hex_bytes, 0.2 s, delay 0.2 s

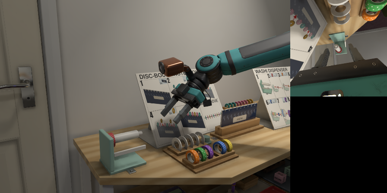R 88 235 719, -65 69 -33, 51 7 -86, 62. Base. Camera 371, 0 22 97, 100 0 0

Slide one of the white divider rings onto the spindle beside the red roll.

99D84F7177DF7FE82670B800800800
